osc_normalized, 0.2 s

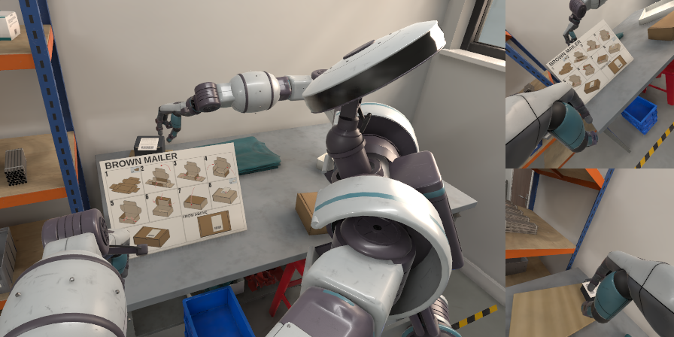R 781 -451 205, 30 4 -95, 90 -35 27, 13, tips 21 35 153, 23 81 155, 8 54 93. L 563 192 171, -1 0 -100, -41 91 0, 9, tips 21 -37 154, 23 -79 155, 9 -54 93. Base. Camera 167 667 800, 20 -84 -51, -96 -26 6

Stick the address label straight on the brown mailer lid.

[0.096, -0.048, -0.017, -0.004, 0.004, -0.212, 0.78, 0.000, 0.000, 0.000, 0.000, 0.000, 0.000, 0.000, 0.000, 0.000, 0.000, 0.000, 0.000, 0.000, 0.000, 0.000, 0.84, 0.000, 0.000, 0.000, 0.000, 0.000, 0.000, 0.000, 0.000, 0.000, 0.000, 0.000, 0.000]
